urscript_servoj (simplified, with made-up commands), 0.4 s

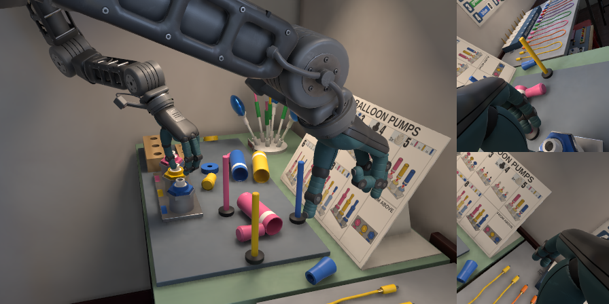R joints 51 80 -76 90 91 -29 -10, 524 -490 1014, -1 1 -100, 96 27 0, 96, tips 15 -12 123, 24 106 124, 6 105 125, -10 40 66. L joints 14 21 -61 104 13 -55 13, 365 -59 894, 3 0 -100, -63 78 -2, 32, tips 15 -23 124, 24 -70 126, 7 -70 125, -10 -40 66. Torso joints 532. Base. Camera 246 -913 1285, 25 89 -38, 96 -27 -1
right: servoj([0.8958, 1.4012, -1.3331, 1.5738, 1.5820, -0.5087, -0.1745])
right: rq_move(0)
right: set_thumb([0.015, -0.012, 0.123])
right: set_index([0.024, 0.106, 0.124])
right: set_middle([0.006, 0.105, 0.125])
right: set_ring([-0.010, 0.040, 0.066])
left: servoj([0.2389, 0.3586, -1.0675, 1.8072, 0.2254, -0.9558, 0.2228])
left: rq_move(171)
left: set_thumb([0.015, -0.023, 0.124])
left: set_index([0.024, -0.070, 0.126])
left: set_middle([0.007, -0.070, 0.125])
left: set_ring([-0.010, -0.040, 0.066])
set_torso([0.532])
set_base([0.000, 0.000, 0.0000])

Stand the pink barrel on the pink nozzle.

right: servoj([0.9022, 1.3805, -1.3426, 1.6081, 1.4526, -0.5211, -0.0474])
right: rq_move(32)
right: set_thumb([0.015, 0.001, 0.124])
right: set_index([0.024, 0.094, 0.125])
right: set_middle([0.006, 0.097, 0.125])
left: servoj([0.2495, 0.3531, -1.0450, 1.8485, 0.2493, -1.0438, 0.2476])
left: set_index([0.024, -0.071, 0.126])
left: set_middle([0.007, -0.071, 0.125])
